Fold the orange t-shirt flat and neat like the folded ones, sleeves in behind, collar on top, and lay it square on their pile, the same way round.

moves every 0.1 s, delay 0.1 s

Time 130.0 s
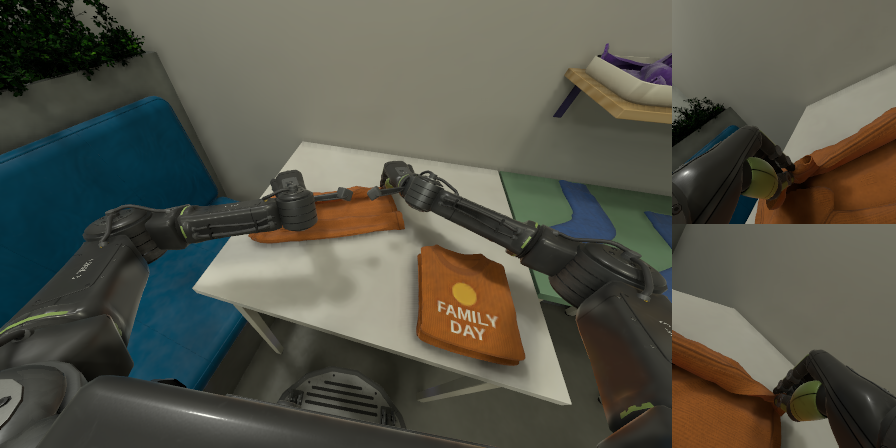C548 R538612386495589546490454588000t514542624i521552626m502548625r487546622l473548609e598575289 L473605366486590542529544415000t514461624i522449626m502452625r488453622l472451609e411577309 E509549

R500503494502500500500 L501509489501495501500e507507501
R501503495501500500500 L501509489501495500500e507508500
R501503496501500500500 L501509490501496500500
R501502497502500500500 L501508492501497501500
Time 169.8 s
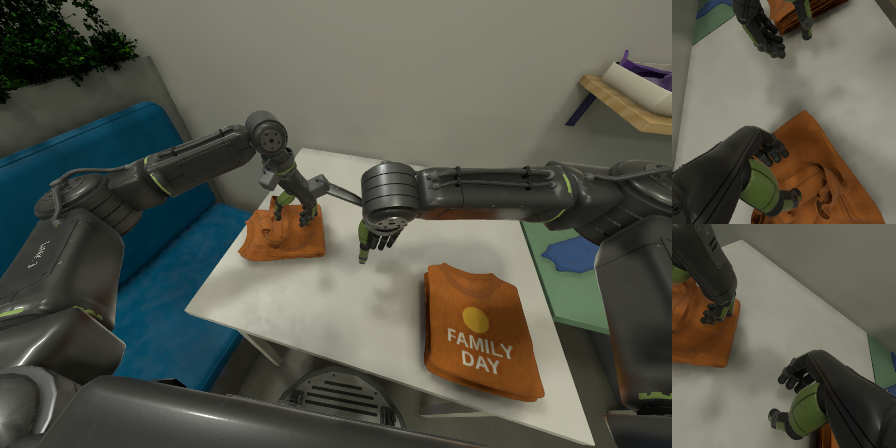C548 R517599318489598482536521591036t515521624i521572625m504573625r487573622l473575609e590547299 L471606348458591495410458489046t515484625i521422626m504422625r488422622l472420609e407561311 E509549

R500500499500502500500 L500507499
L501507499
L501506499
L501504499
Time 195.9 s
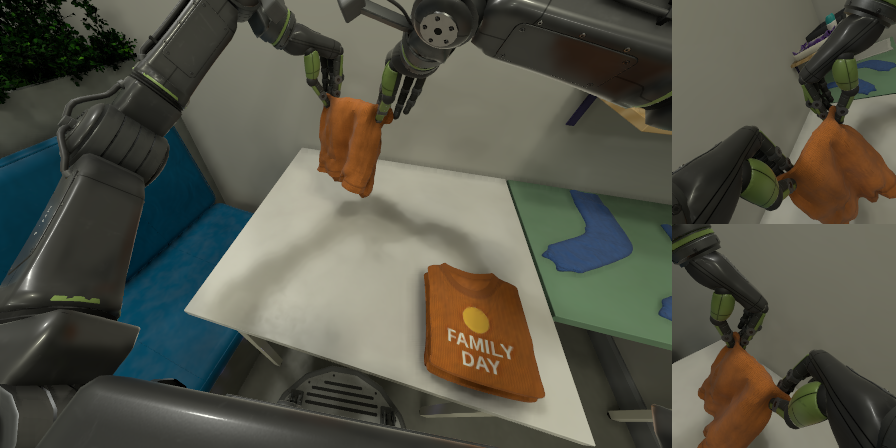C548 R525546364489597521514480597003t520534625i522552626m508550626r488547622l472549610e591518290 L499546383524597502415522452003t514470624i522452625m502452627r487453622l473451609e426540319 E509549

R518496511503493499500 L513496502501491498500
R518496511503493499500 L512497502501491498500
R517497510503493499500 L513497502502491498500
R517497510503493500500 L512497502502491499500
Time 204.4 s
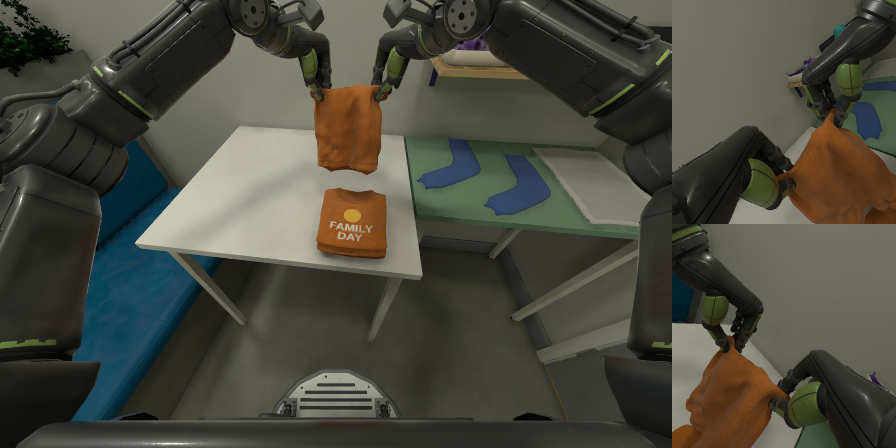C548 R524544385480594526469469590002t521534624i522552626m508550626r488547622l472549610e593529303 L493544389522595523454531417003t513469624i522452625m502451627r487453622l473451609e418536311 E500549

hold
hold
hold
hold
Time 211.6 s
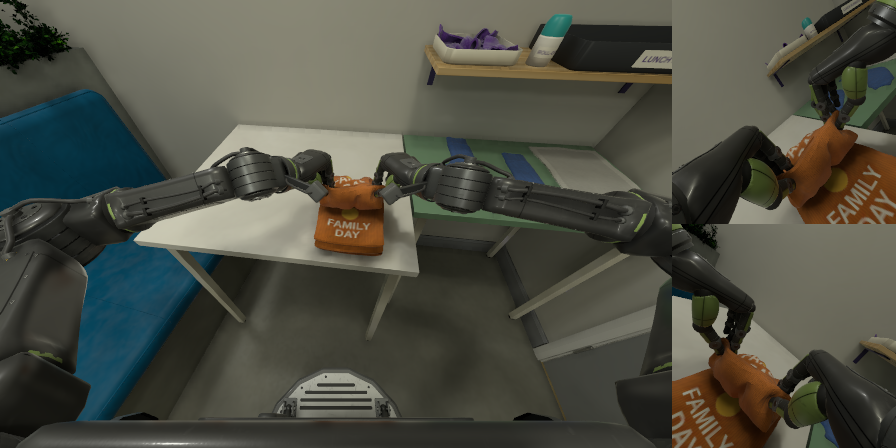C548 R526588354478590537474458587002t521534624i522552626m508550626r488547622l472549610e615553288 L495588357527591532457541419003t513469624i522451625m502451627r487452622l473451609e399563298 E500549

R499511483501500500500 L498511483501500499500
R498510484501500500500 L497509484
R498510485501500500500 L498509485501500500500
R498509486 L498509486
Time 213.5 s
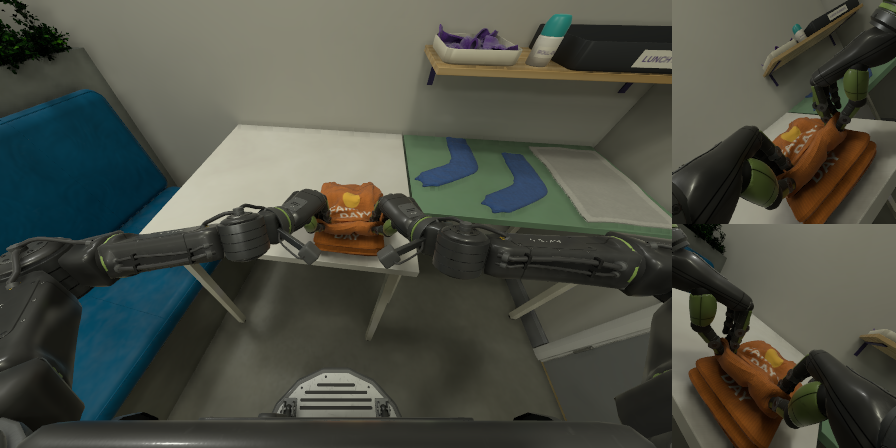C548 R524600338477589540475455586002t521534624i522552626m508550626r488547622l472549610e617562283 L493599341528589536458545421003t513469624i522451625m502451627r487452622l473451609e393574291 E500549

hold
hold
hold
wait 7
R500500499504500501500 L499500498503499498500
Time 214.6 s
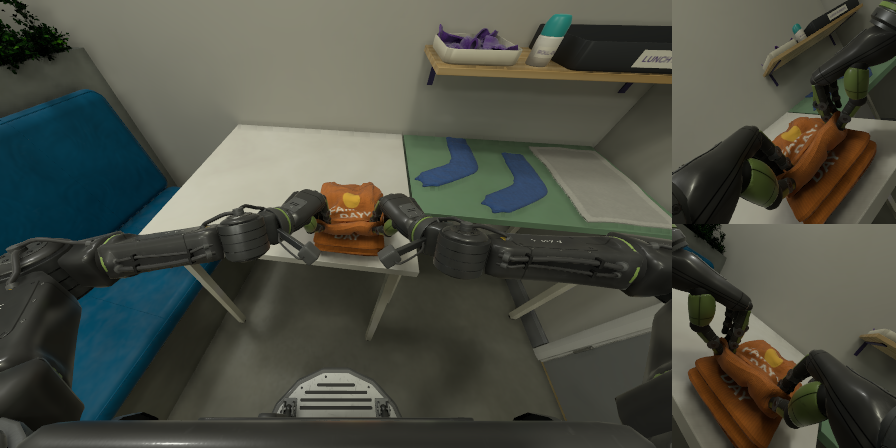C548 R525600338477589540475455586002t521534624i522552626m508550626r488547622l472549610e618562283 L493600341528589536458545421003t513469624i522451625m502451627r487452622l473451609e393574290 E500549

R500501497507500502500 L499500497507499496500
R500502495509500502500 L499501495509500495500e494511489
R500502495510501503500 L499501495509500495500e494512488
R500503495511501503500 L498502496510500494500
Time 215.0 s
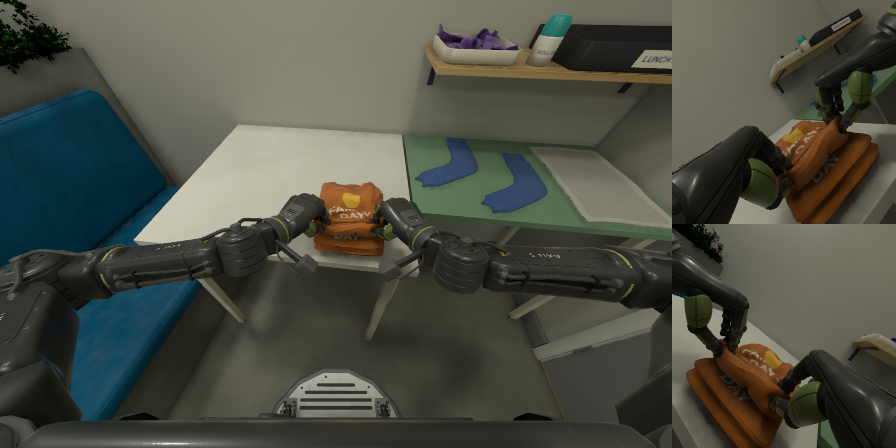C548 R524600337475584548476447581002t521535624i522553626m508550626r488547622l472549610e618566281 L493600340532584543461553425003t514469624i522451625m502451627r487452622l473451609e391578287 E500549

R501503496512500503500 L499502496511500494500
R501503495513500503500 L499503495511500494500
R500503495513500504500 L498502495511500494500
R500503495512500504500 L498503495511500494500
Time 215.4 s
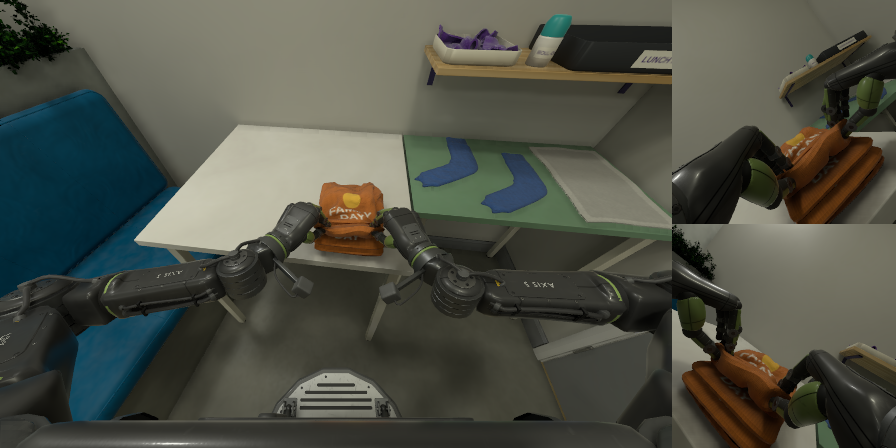C548 R524601336471571564480430569002t521535624i522553626m508550626r488547622l472549610e619573277 L493601339540572557466569436003t514468624i522451625m501450627r487452622l473451609e390586281 E500549

R500503495512500503500 L498503496511499494500m504513492
R500503496511500503500e498511495 L499502496511499494500
R500503497510500503500e498509497 L499502496510500494500
R500502497510500503500 L499502497509500495500
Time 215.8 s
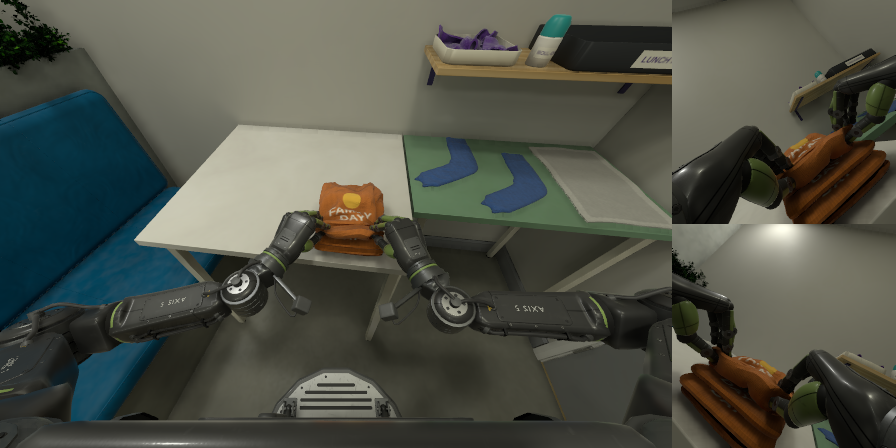C548 R524602334467558575484419556002t521535624i522553626m508550626r488547622l472549610e619579274 L492602337545558568473581448003t514468624i522451625m501450627r487452622l473451609e390594272 E500549

R500502497508500502500 L499501497508500496500
R500500498505500501500
hold
L500499500
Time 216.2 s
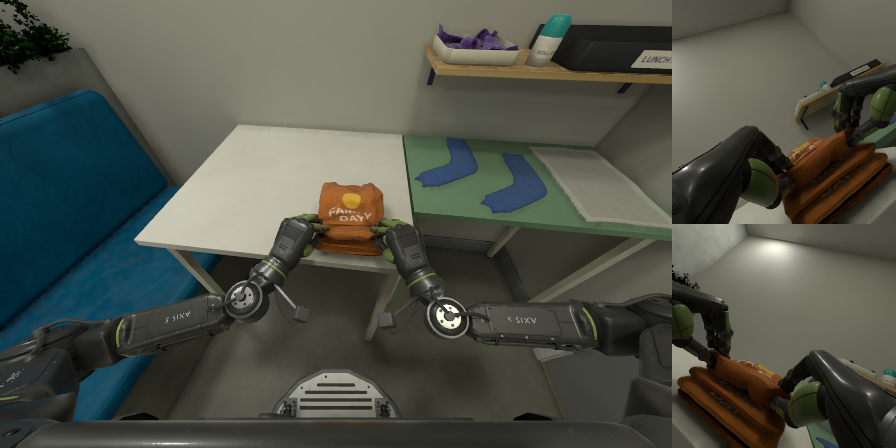C548 R524603334466549580486413548002t521535624i522553626m508550626r488547622l472549610e618582273 L492603337548550572477586455003t514468624i522451625m501450627r487452622l473451609e390599267 E500549

hold
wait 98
R500494502498500500500 L500493502499500501500e499493507
R500487504496500499500 L501487504497500502500e498488512
R501483506495500499500 L501484506496500502500e498486515
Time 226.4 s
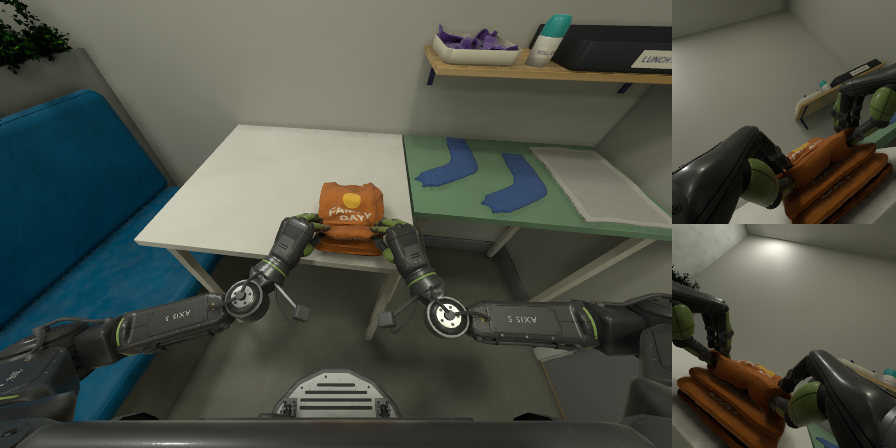C548 R524603334466550580486414548002t521535624i522553626m509550626r488547622l472549610e618582273 L492603337548551572476586455003t514468624i522451625m501450627r487452622l473451609e390598269 E500549

R501483508495500498500 L500484508495500502500
R500481509495500498500 L500482509495500503500
R500479510494500498500 L501480510495500503500
R501478512494500498500 L502478511494500503500
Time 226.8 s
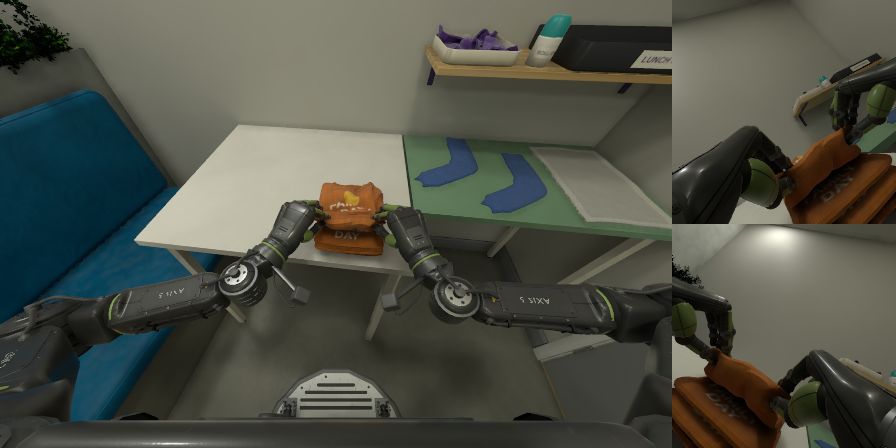C548 R525595338467558575484418555002t521535624i522553626m508550626r488547622l472549610e619576275 L492595341545557568473582449003t514468624i522451625m501450627r487452622l473451609e390591276 E500549

R501477513493500498500 L502477512493500504500
R501475514492500498500 L502476514493500504500
R501474515492500498500e499472511 L502476516492500504500
R501473518491500497500 L502474518491500505500
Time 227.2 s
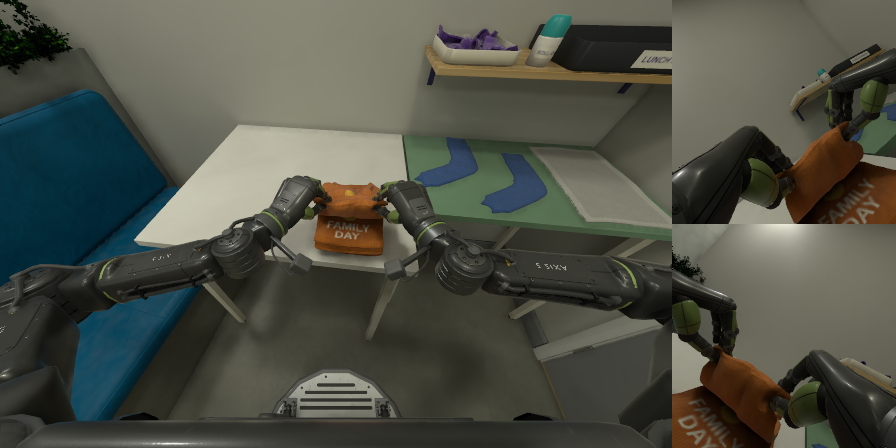C548 R525586344469566568481426564002t521535624i522553626m508550626r488547622l472549610e620568279 L493586347542566562469575441003t514468624i522451625m501450627r487452622l473451609e391581285 E500549

R502471520490500497500 L502472520491500505500e506459522
R502469522489500497500 L502471523490500505500e508458520
R502469524489500497500 L503470524490500506500
R502470525489500497500 L503471525490500506500
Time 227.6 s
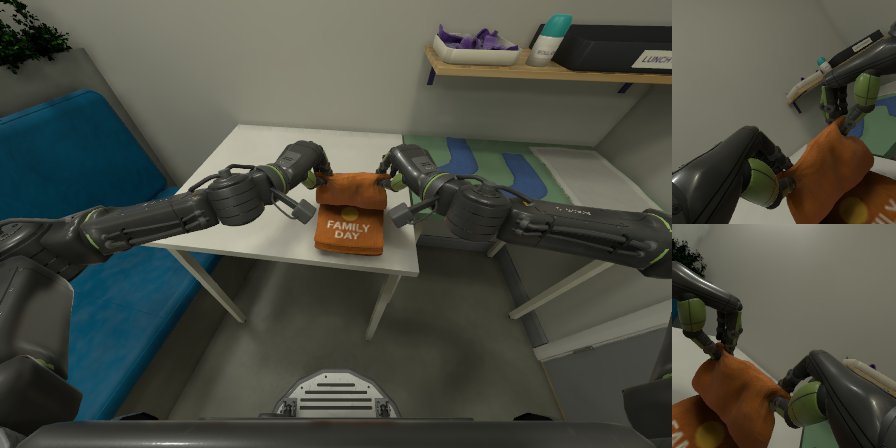C548 R526576351472576559478435573002t521535624i522552626m508550626r488547622l472549610e618554284 L494576354537576553465565433003t514468624i522451625m501450627r487452622l473451609e394564294 E500549

R502472525490500497500 L503473525490500505500
R502473525490500498500 L503474525491500504500
R502475525490500498500 L503475526491500504500
R502475526491500497500 L502475526492500504500
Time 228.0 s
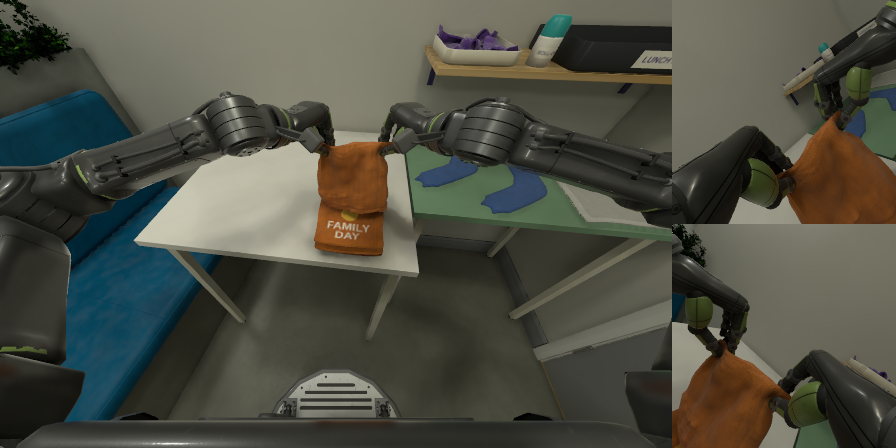C548 R527563364476586544476451583002t521534625i522552626m508550626r488547622l472549610e613542288 L495563367530587540460549423003t514469624i522451625m501450627r487453622l473451609e401550301 E500549

R502476526492500497500 L502476526492500504500
R502479525492500498500 L503479526493500504500
R502482525493500498500e479484513 L503482525494500504500
R502487524495500499500 L502488524495500503500e525487508
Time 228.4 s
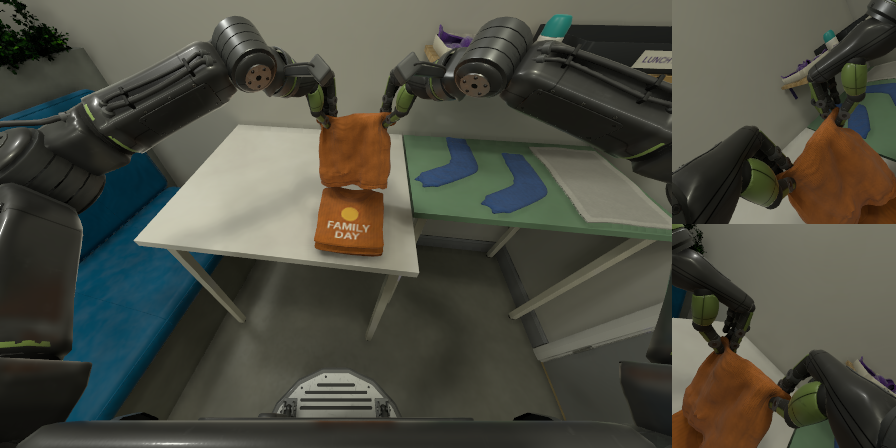C548 R529553376480593532474463589002t521534625i522552626m508550626r488547622l472549610e605534294 L496553379525593528457537418003t514469624i522451625m502451627r487453622l473451609e411540306 E500549

R502493522496500499500 L502493523496500502500e524491507
R502499521497500499500 L502498522
R502502521498500499500 L502501521499500501500
R502503518 L501503518499499501500
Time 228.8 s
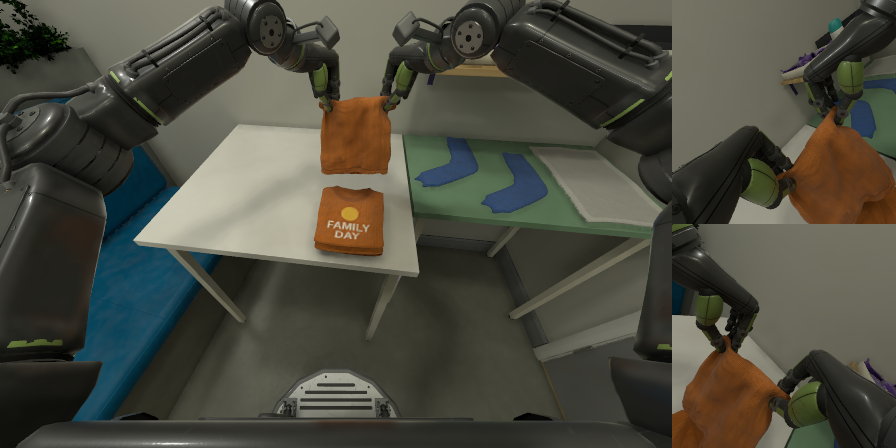C548 R530550386481595525473470592002t521534625i522552626m508550626r488547622l472549610e598531299 L497550389522595522455530416003t514469624i522451625m502451627r487453622l473451609e422536309 E500549

R501503514499501500500 L501503514499499501500
R500504509 L500504509
R500505505 L500505505500500500500
R500507503 L499507503
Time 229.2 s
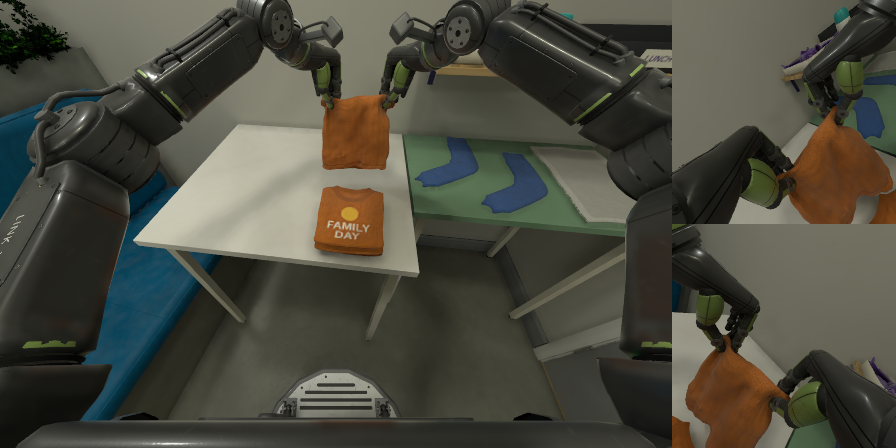C548 R530552392482596523473472592002t521534625i522552626m508550626r488547622l472549610e593532302 L498552395520596520455527415003t514469624i522451625m502451627r487453622l473451609e429536311 E500549

R500509502 L499509502
R500510501 L500510501
R500509500 L500509500
R500505499 L499505499
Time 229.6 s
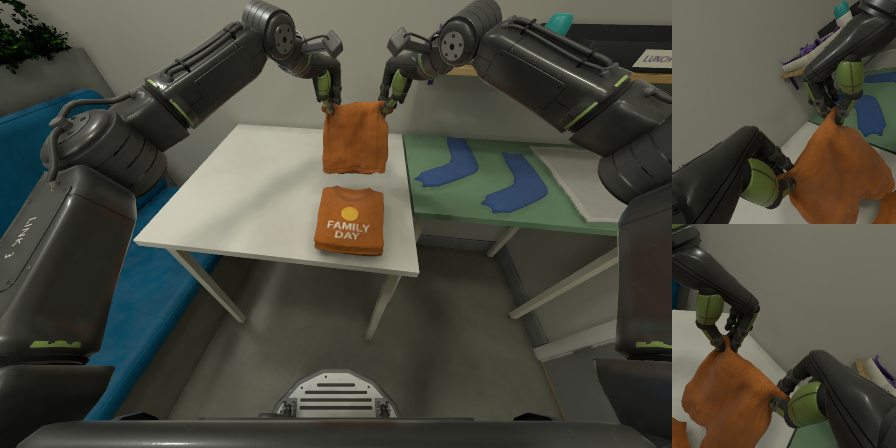C548 R530556394482595524473472592002t521534625i522552626m508550626r488547622l472549610e593534303 L498556397520596520455527415003t514469624i522451625m502451627r487453622l473451609e429539312 E500549

hold
hold
hold
hold
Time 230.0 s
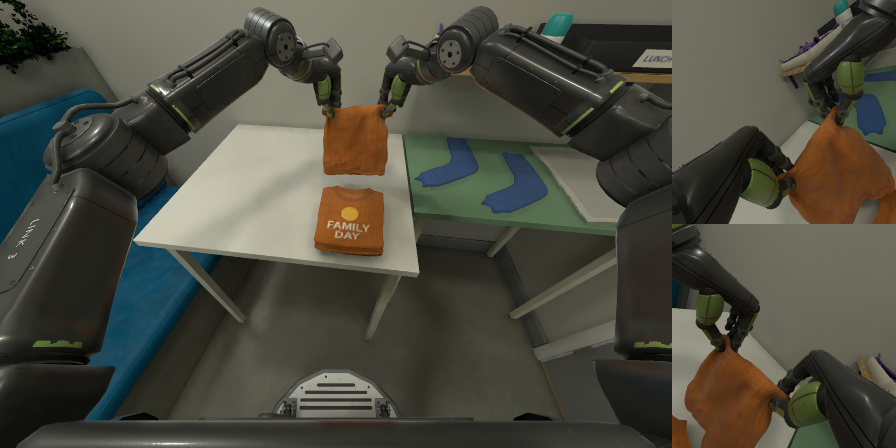C548 R531558394482595524473472592002t521534625i522552626m508550626r488547622l472549610e593535303 L498558398520596520455528415003t514469624i522451625m502451627r487453622l473451609e429539312 E500549

hold
hold
hold
hold
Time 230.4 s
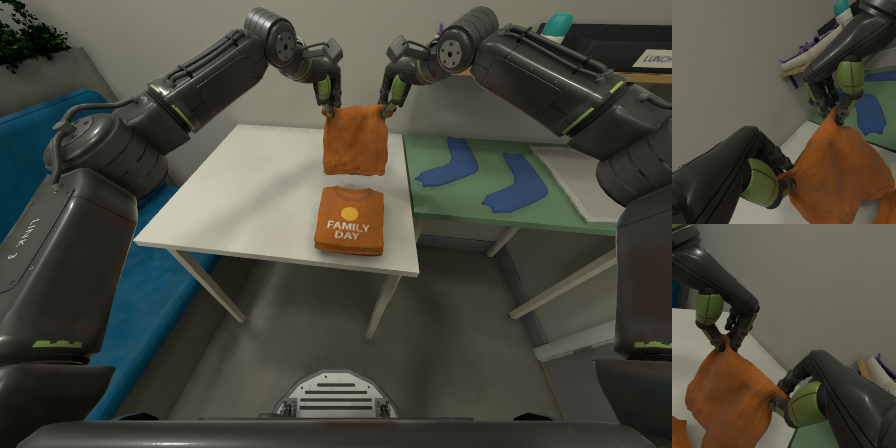C548 R531558394482595524473472592002t521534625i522552626m508550626r488547622l472549610e593535303 L498558398520596520455528415003t514469624i522451625m502451627r487453622l473451609e429539312 E500549

hold
hold
hold
hold
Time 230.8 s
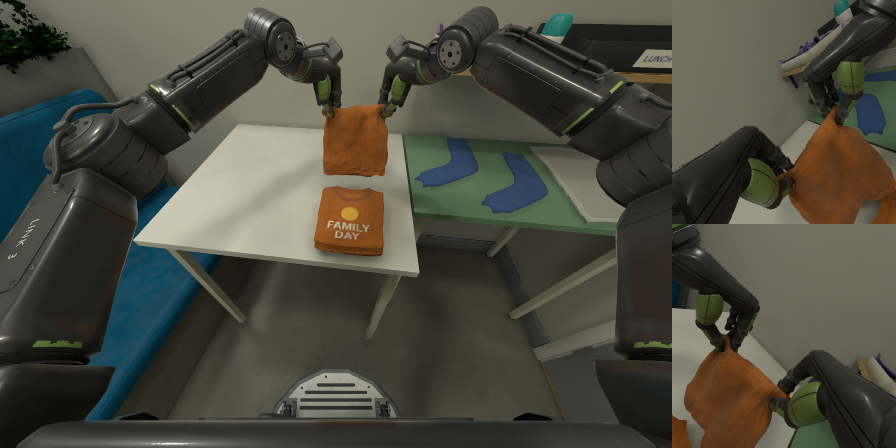C548 R531558394482595524473472592002t521534625i522552626m508550626r488547622l472549610e593535303 L498558398520596520455528415003t514469624i522451625m502451627r487453622l473451609e429539312 E500549

hold
hold
hold
hold
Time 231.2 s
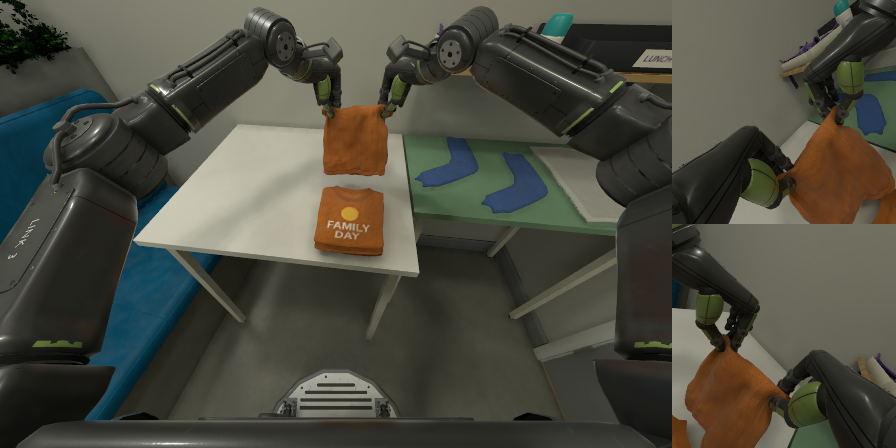C548 R531558394482595524473472592002t521534625i522552626m508550626r488547622l472549610e593535303 L498558398520596520455528415003t514469624i522451625m502451627r487453622l473451609e429539312 E500549

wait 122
R500499506499500499500 L499499505
R501500512 L500500512499500500500
R500502514 L501502514
R501503514499500500500 L502503513499500501500
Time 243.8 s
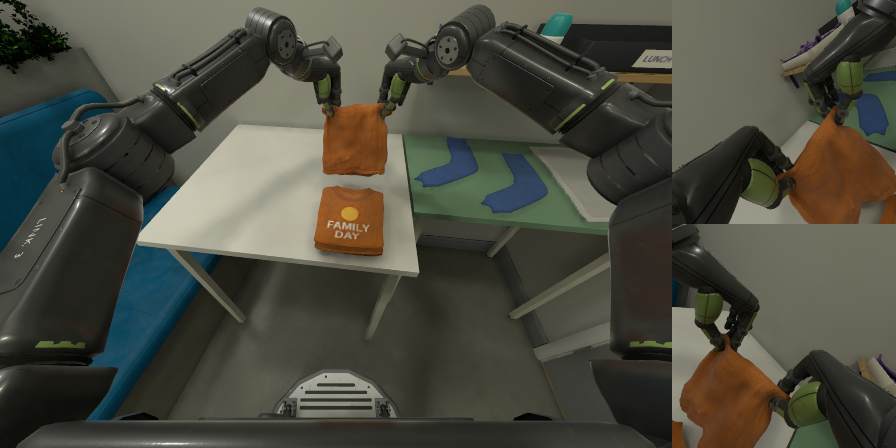C548 R531558397483596523473473592002t521534625i522552626m508550626r488547622l472549610e591535304 L498558400520596520455527415003t514469624i522451625m502451627r487453622l473451609e432539313 E500549

R501503511 L501503511499500501500
R500503507499500499500 L500503508499500501500
R500505504498500499500 L500505504499500501500
R500507501 L500507501499500501500
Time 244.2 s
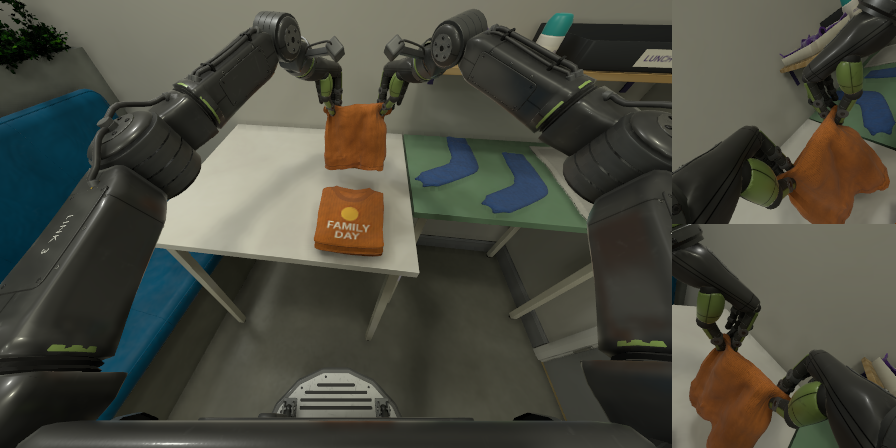C548 R531560403483596521473475593002t521534625i522552626m508550626r488547622l472549610e586536307 L499560406519597518455525414003t514469624i522451625m502451627r487453622l473451609e441539313 E500549

R500511500498500500500e496502503 L499511499499500501500
R500513499498500499500 L499514499498499501500
R499514499499500499500 L499514499
R499515498499500500500 L499515497499500501500
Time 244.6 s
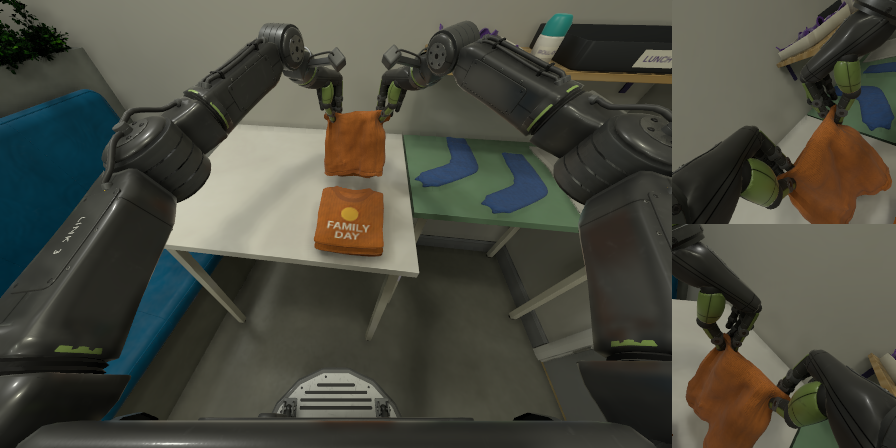C548 R531565403484597518472478594002t521534625i522552626m508550626r488547622l472549610e585538307 L499565407518597515455522414003t514469624i522451625m502451627r487453622l473451609e443541314 E500549

R500513495499500500500 L498513494
R499511491 L498510491
R498509486 L498509486e481505498
R498507481 L497508480
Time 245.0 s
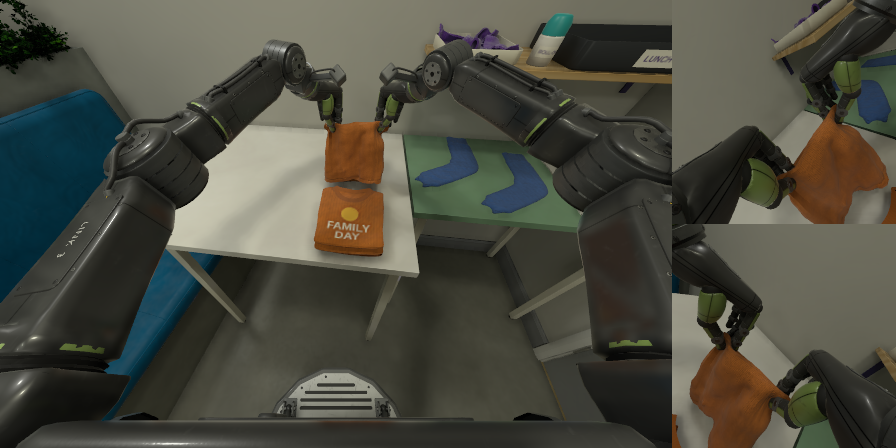C548 R531572402484597517472479594002t521534625i522552626m508550626r488547622l472549610e587541307 L499572405517597514455521413003t514469624i522451625m502451627r487453622l473451609e439545314 E500549

R498505478e515498492 L496505478
R497503478e514497492 L497503477
R497502477501500500500 L497503476501500499500
R497502475502500500500 L496502475502500498500
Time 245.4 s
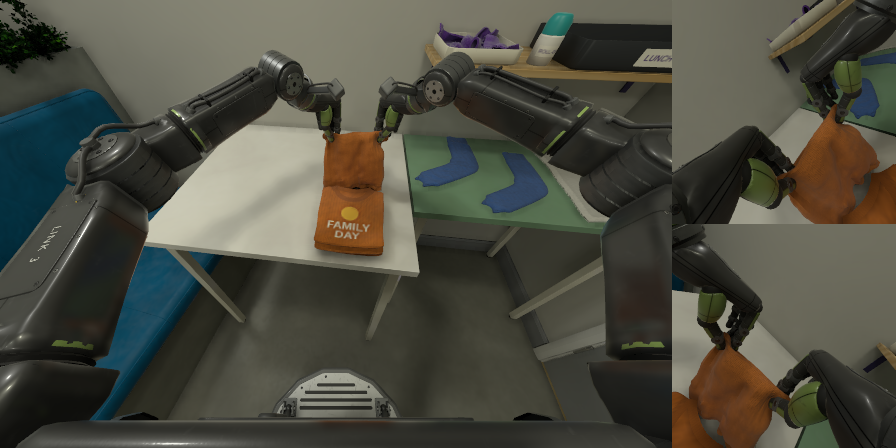C548 R530574394484597517472479594002t521534625i522552626m508550626r488547622l472549610e594540303 L498574396517597515455521413003t514469624i522451625m502451627r487453622l473451609e428546312 E500549

R498501474504500501500 L496501474503500498500
R498500473505500502500 L496501473504500498500
R498502473505500502500 L496502473504500498500
R498503475505500501500 L496503474505500497500
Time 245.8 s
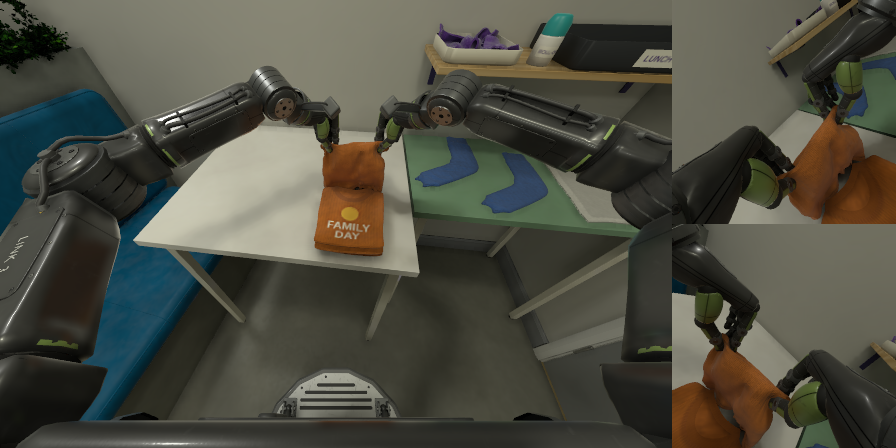C548 R529576383482596523473473592002t521534625i522552626m508550626r488547622l472549610e602542298 L497576386520596520455527415003t514469624i522451625m502451627r487453622l473451609e416548309 E500549

R498505476506500501500 L496504475506500496500
R498507476508500502500e515509488 L496506476507500496500e479511490
R498508476509500503500 L497508477508500496500
R498509476509500503500 L497509477509500495500
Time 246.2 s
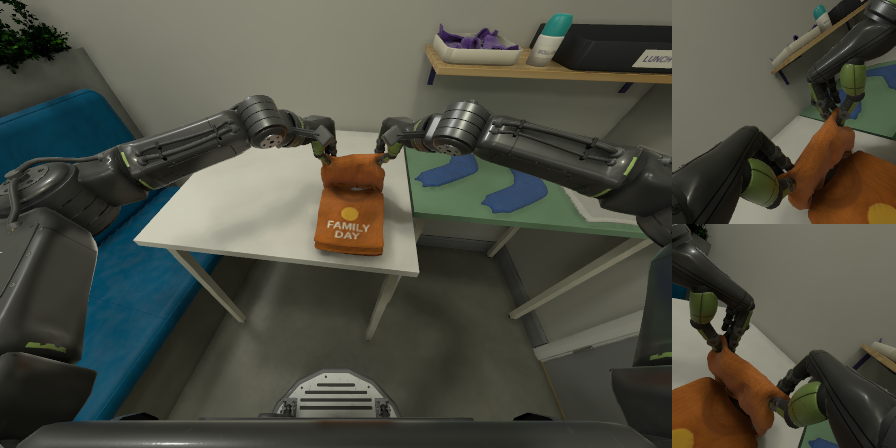C548 R529578373480592533474462589002t521534625i522552626m508550626r488547622l472549610e609545293 L496578375525592529457537418003t514469624i522451625m502451627r487453622l473451609e406552304 E500549

R499510478510500503500 L497509478509500495500
R499510479510500503500 L496510479510500495500
R499511480511500503500 L496511479510500494500
R499512480511500503500 L497511480510500494500
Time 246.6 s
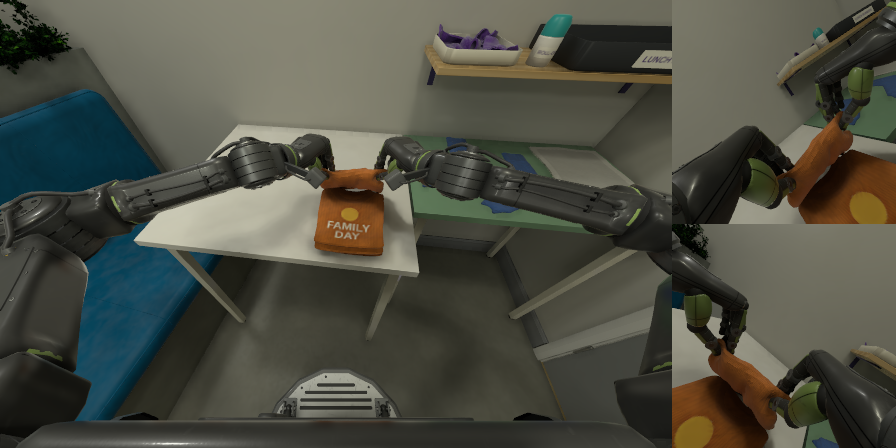C548 R528583363475585547476448582002t521534625i522552626m508550626r488547622l472549610e615554288 L495583366531585542461552424003t514468624i522451625m502451627r487453622l473451609e399562299 E500549

R499513481511500503500 L497512481511500495500
R499513482511500503500 L497512482510500495500
R499512483511500503500e504520489 L497511483509500495500e494525483
R498511484510500502500 L497511484509500495500e494524482
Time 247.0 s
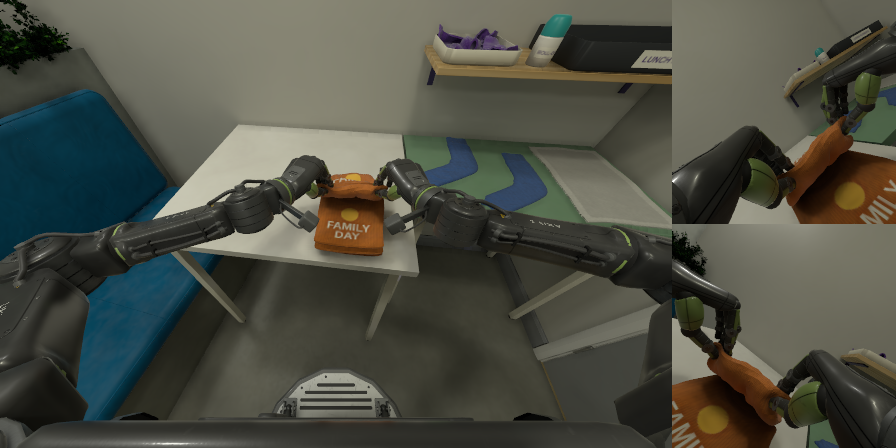C548 R527588356471575560479434572002t521535625i522552626m508550626r488547622l472549610e618565282 L494588359538575554465566433003t514468624i522451625m501450627r487453622l473451609e394576291 E500549

R499511485509500502500 L498510484508500496500
R499511485508500502500 L498510485507500496500
R499510486507500502500 L498510486507500496500
R499510487507500502500 L498510487507500496500
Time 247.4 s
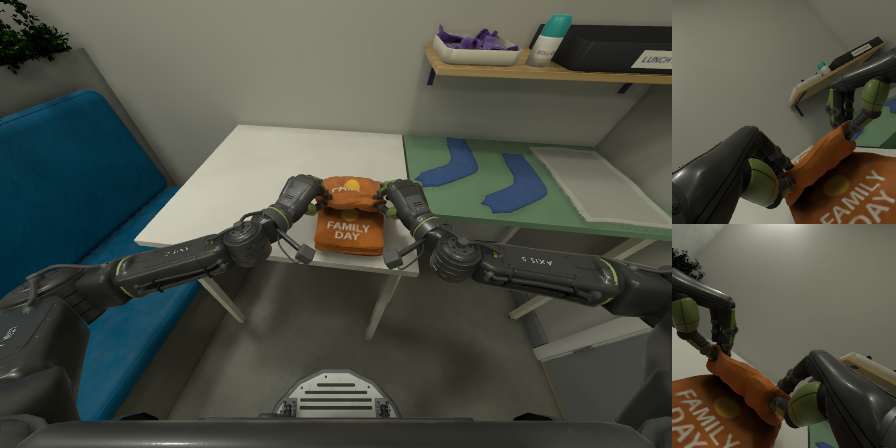C548 R526593349469565569482424562002t521535624i522552626m508550626r488547622l472549610e619572278 L493593352543565563470576442002t514468624i522451625m501450627r487453622l473451609e393586283 E500549

R499510487507500502500 L497509488507500497500
R499509488506500502500 L498509488506500497500
R499509489506500502500 L498508489505500497500
R499509490505500501500 L499508490505500497500
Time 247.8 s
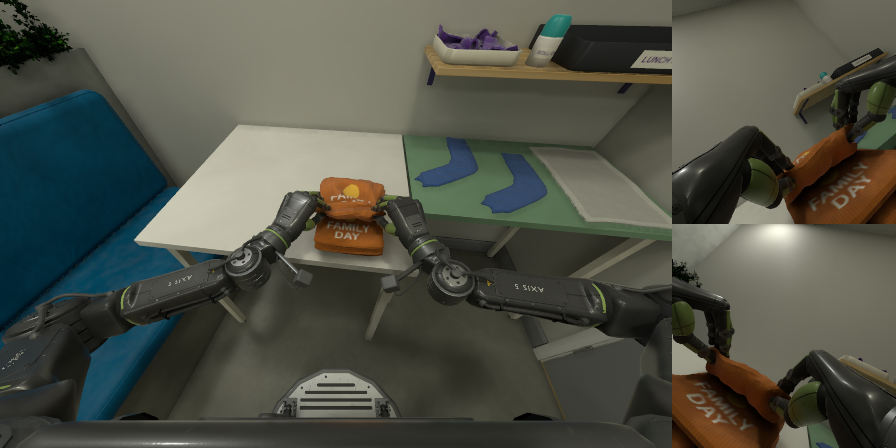C548 R526597344467557575484418555002t521535624i522552626m508550626r488547622l472549610e619579274 L493597347546557569473582450002t514468624i522451625m501450627r487453622l473451609e392595275 E500549

R499508491505500501500 L498507491504500497500
R500507491504500501500 L498507492504500498500
R500504494 L499504495
R500500498501500500500e499499502
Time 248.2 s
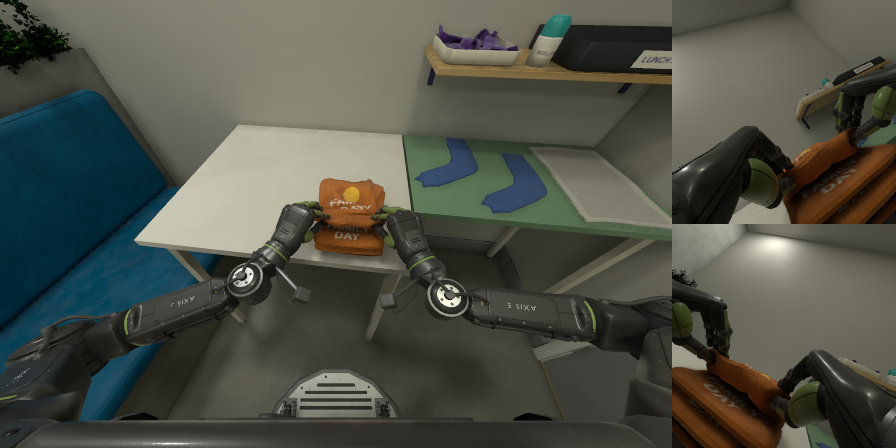C548 R525601340465550579486414549002t521535624i522552626m508550626r488547622l472549610e618583271 L492601343548550572476586455002t514468624i522451625m501450627r487453622l473451609e393601268 E500549

hold
R500499500
hold
hold
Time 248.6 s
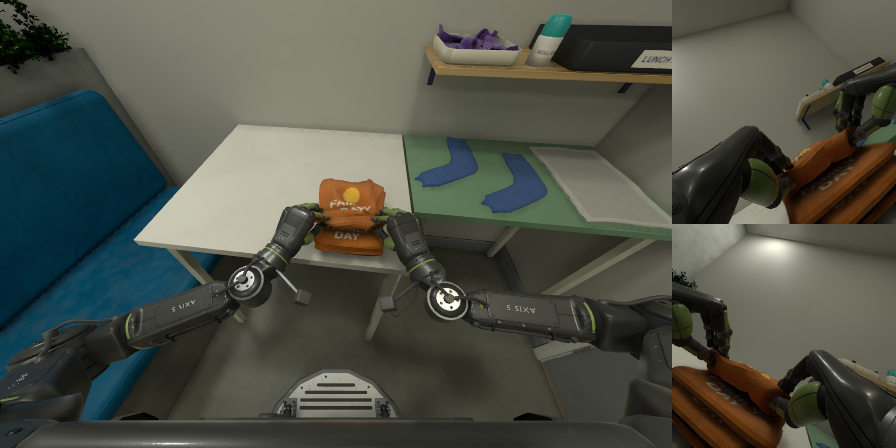C548 R525601340465550580486413548002t521535624i522552626m508550626r488547622l472549610e618583272 L492601343548550572476587456002t514468624i522451625m501450627r487453622l473451609e393601268 E500549

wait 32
R500500497501501500500 L499500496501500499500
R500501494502500501500 L499501494502500499500
R499501492503500501500 L499501493502500499500e499502494
R499502492503500501500 L499501492503500498500e499503493
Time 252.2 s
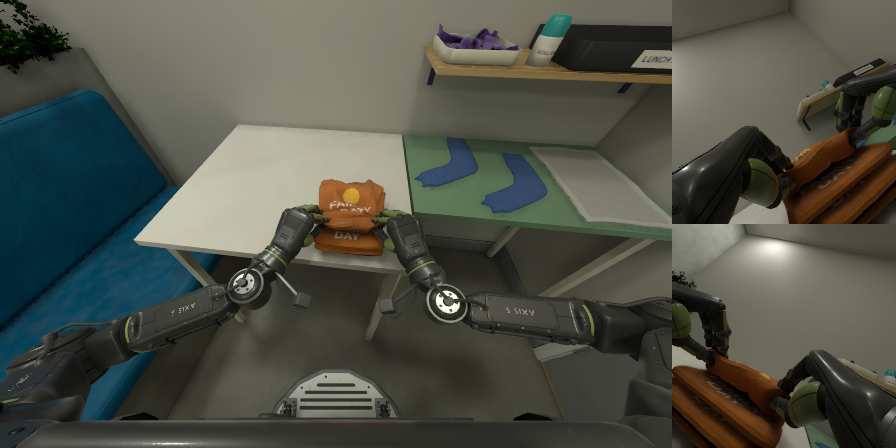C548 R525601339465549580486413547002t521535624i522552626m508550626r488547622l472549610e618584271 L492601342548549573477587457002t514468624i522451625m501450627r487453622l473451609e393602266 E500549

R499502492503500501500 L498502491503500498500
R499502491503500501500 L498503491503500499500
R499502491503500501500 L499502492503500498500
R499502492503500501500 L499502492502500498500
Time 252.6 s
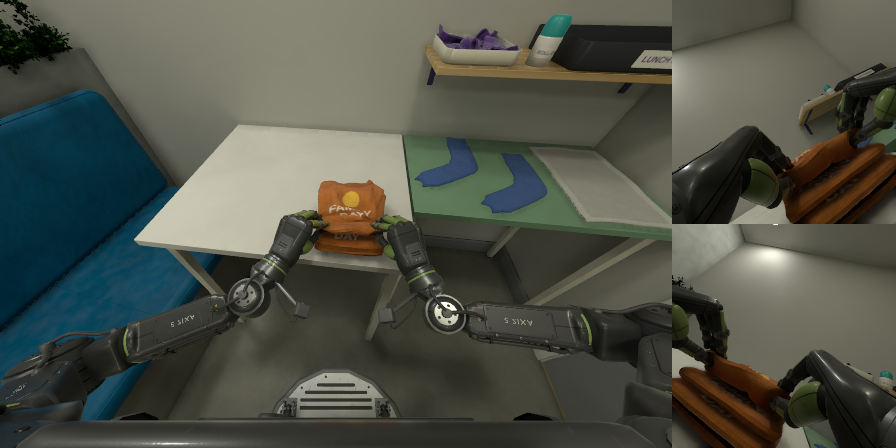C548 R525602336465544582488411543002t521535624i522552626m509550626r488547622l472549610e618586270 L492602339549544575479589461002t514468624i522450625m501450627r487453622l473451609e393604263 E500549

R500502493503500500500 L499501493502500499500
R500502494502500500500 L499501494502500499500
hold
hold
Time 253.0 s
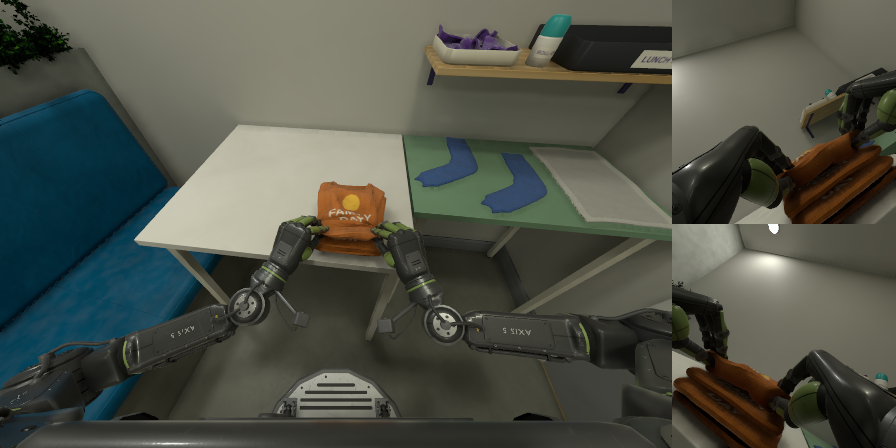C548 R525603333464541584488409539002t521535624i522552626m509550626r488547622l472549610e618587269 L492603336550541576481591464002t514468624i522450625m501450627r487453622l473451609e393606259 E500549

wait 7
Rt499535482i497477489l500501500
R500499499t497524490i498489496m496495496r499507501l498507501 L499499499t503476491i498511495m503505496r499494500l499495501
Rt495503498i500506500m496509499r499516501l498517501 L499498499t501495498i499492500m501490499r499485500l497485501
Rt494489500i500515499m497518499r500519500l499518500 Lt501508501i499483501m502482499r500479500l499479500
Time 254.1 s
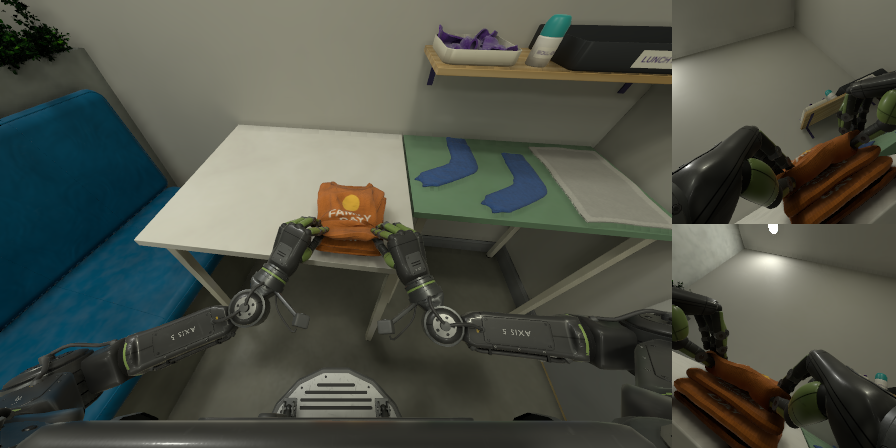C548 R525603333464541584488409539002t521535624i521553627m508551626r488548622l472550610e618588268 L492603335550541576481591464003t514467624i522450626m502449627r487452622l473450610e393606259 E500549

R500499500t495486500i500516498m498518499l501518499 Lt500511501i499481499r500483500l500481500
Rt496485500i499515497m499514499r501509499l502509499 Lt500513501i499483498m502487498r501491499l502490499
Rt499494500i500506499m499505500r500505500l502505499 Lt500505500i499493499m501495499r501496500l501496499
Rt500499500i500501500m500500501 Li500499500l501499499
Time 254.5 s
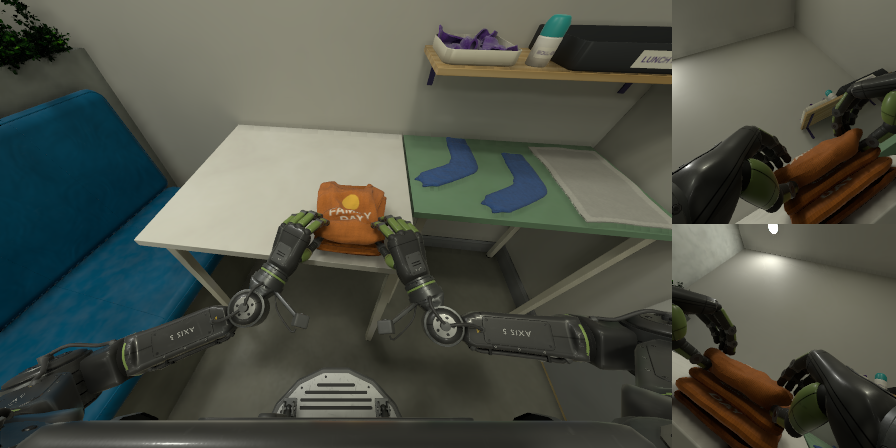C548 R525603333464541584488409539031t515524624i521570625m504570625r488567622l472571610e618588268 L491603335550541576481591464030t515476624i521430625m504431626r487431622l472429610e393606259 E500549

Ri500498501m500498500r500502500l500501500 Lt500499500m500501500r500499500
R499498499t500501501 Li500502500
L500498500
R500498499
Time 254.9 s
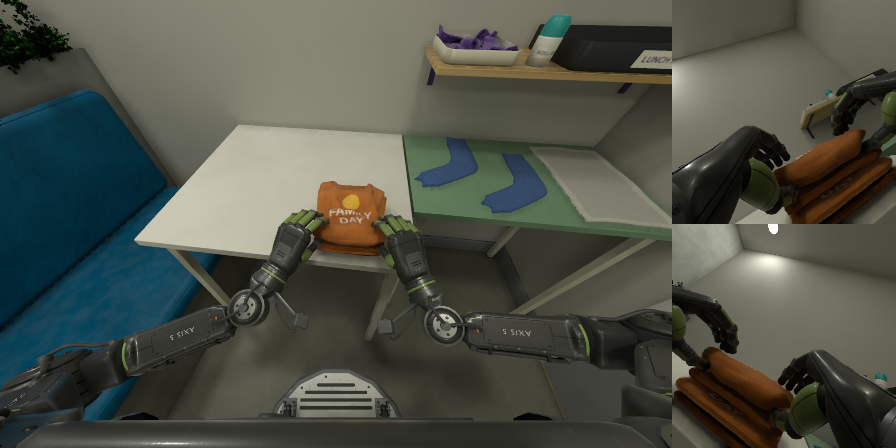C548 R525603333464541584488409539032t515523624i521570625m504570625r488570622l472573609e618588268 L491603335550541576481591464032t515477624i521429625m504430625r487430622l473428609e393606259 E500549

R500498500 L500498499
R500498500 L500498499
R500498499
R500498499 L500498500
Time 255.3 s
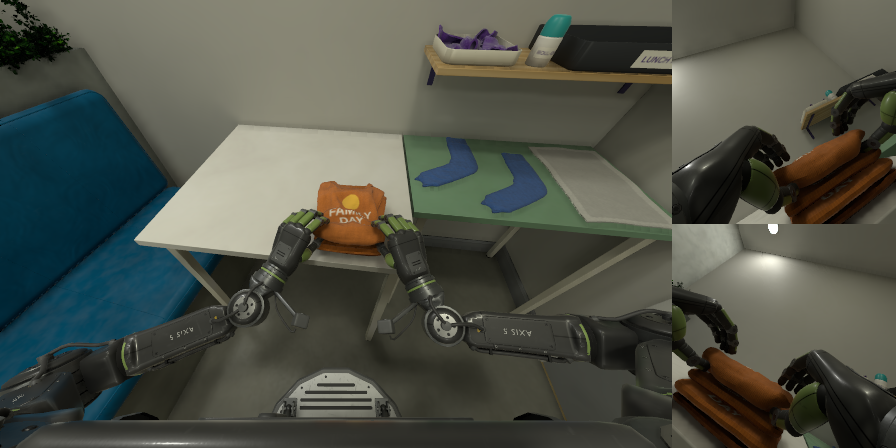C548 R525603333464541584488409539032t515523625i521570625m504570625r488571622l472573609e618587269 L491602335550541576481591464032t515477624i521430625m504430625r487430622l473428609e392606259 E500549

R500498500 L500497499
R500498500
R500498499 L499498499
R500499497 L499499497
